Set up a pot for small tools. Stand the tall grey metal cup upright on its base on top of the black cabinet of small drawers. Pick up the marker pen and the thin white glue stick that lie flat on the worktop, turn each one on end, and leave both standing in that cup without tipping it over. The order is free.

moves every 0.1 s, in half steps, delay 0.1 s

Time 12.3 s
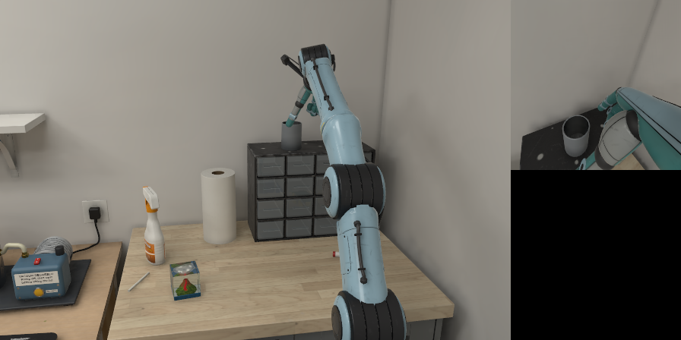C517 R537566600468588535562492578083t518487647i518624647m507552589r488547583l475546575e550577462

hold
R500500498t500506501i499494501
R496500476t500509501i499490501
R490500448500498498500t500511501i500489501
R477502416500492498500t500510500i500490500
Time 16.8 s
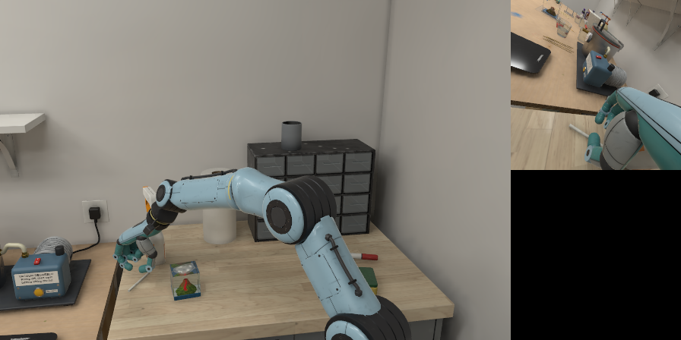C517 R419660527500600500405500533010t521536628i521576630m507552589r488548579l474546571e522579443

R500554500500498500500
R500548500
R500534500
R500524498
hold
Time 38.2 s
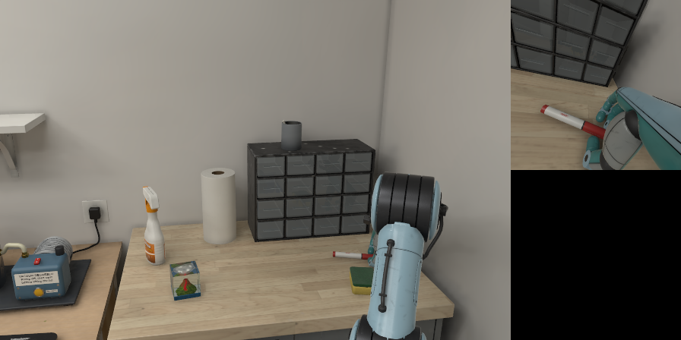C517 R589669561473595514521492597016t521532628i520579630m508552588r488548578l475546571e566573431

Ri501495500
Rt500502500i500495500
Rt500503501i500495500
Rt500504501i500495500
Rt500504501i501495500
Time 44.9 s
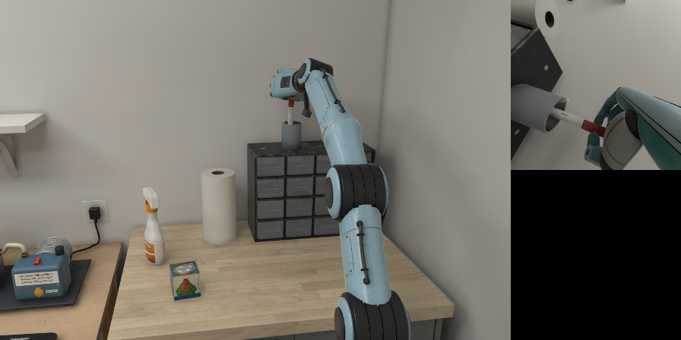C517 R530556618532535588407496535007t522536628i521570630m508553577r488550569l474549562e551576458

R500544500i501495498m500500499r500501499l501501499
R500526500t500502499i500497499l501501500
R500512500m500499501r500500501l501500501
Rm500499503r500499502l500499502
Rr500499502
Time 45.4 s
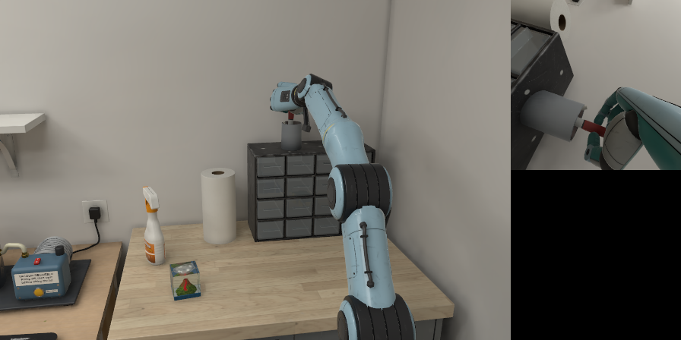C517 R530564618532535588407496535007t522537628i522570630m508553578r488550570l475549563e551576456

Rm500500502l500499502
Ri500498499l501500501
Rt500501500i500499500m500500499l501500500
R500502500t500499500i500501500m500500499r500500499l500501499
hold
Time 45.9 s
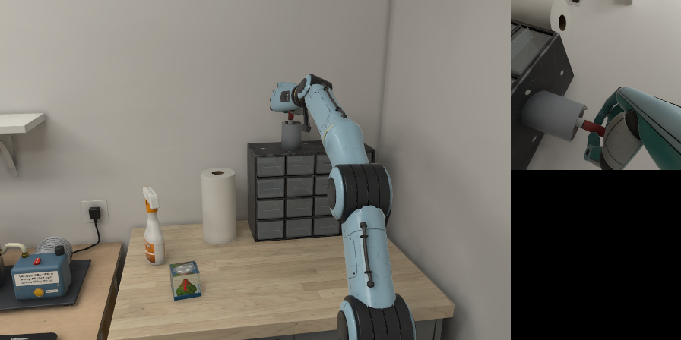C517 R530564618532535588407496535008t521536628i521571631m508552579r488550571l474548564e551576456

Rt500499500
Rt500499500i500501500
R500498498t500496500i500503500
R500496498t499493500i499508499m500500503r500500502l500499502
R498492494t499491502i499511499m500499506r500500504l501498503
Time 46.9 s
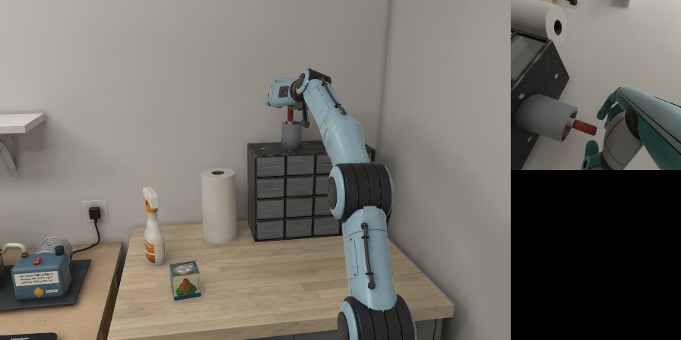C517 R527556610532535588407496535028t519524628i519587630m507552588r488549576l475546570e551573451

R491458402r500499502
R497466392
R499468388
R499470392r500499501
R501474404
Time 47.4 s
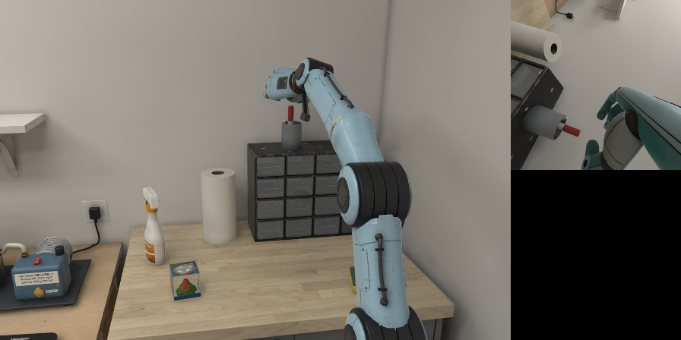C517 R527549586532535588407496535028t520524628i519587630m508552588r488548578l475546571e553567429

R501480424
R500484444
R500490468
hold
hold
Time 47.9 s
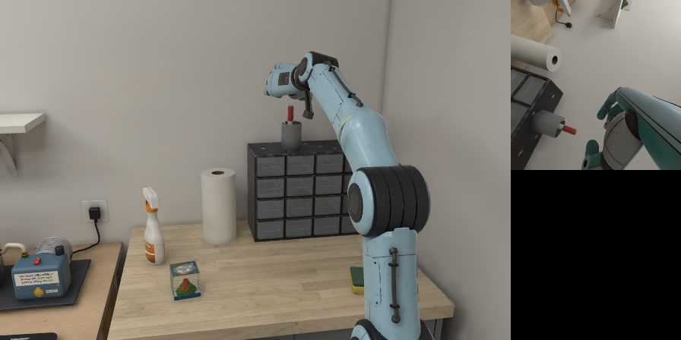C517 R527546577532535588407496535028t520524628i519587630m508552588r489548578l475546571e554566418

hold
hold
hold
hold
hold
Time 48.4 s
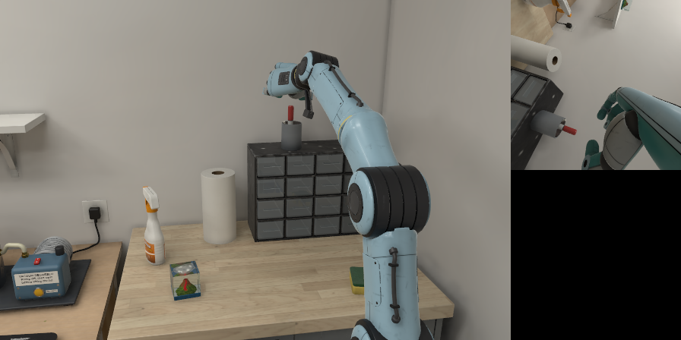C517 R527546577532535588407496535028t520524628i519587630m508552588r489548578l475546571e554566419

hold
hold
hold
hold
hold
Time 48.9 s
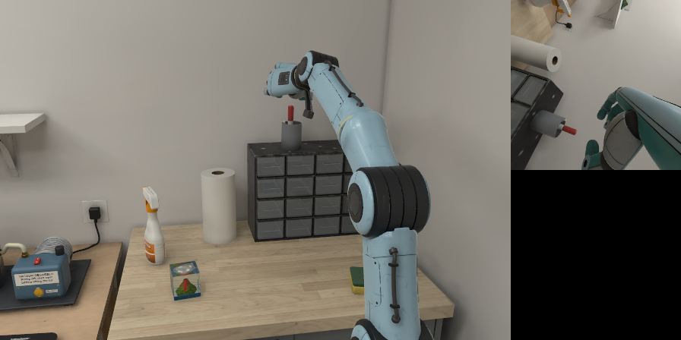C517 R527546577532535588407496535028t520524628i519587630m508552588r489548578l475546571e554566419

done
